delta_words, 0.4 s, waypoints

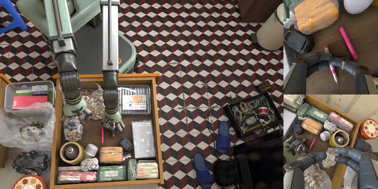R -185 1054 254, 3 89 -45, -85 -22 -48, 17, tips 0 -17 130, 12 16 131, -12 16 131. L -46 1255 278, 4 89 -46, -91 22 36, 0, tips 0 10 129, 12 -5 129, -12 -10 130. Camera 1268, 7 93 36, 100 -8 0

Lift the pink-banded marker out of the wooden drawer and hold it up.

R right 1 down 1t500500500i500500500m500500500 L right 5 up 27 away 7 tipaway 0t500494497i500503499m500507498
